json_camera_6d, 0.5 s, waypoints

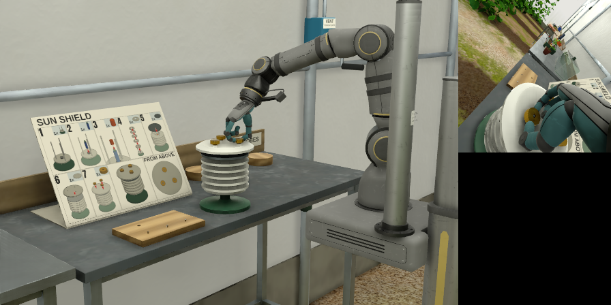R 25 -28 1616, 1 97 22, -81 14 -57, 12, tips 14 22 90, 15 55 91, 6 37 61. Base. Camera 1355, 0 -98 -22
{"arm": {"position": [0.025, -0.028, 1.616], "rotation": [0.585, 0.177, -0.792, -0.811, 0.135, -0.569], "gripper": 0.012, "thumb": [0.014, 0.022, 0.090], "index": [0.015, 0.055, 0.091], "middle": [0.006, 0.037, 0.061]}, "base": [0.000, 0.000, 0.000]}

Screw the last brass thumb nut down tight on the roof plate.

{"arm": {"position": [0.028, -0.028, 1.617], "rotation": [-0.366, 0.200, -0.909, -0.930, -0.077, 0.358], "gripper": 0.000, "thumb": [0.015, 0.028, 0.088], "index": [0.016, 0.047, 0.088], "middle": [0.006, 0.037, 0.055]}, "base": [0.000, 0.000, 0.000]}
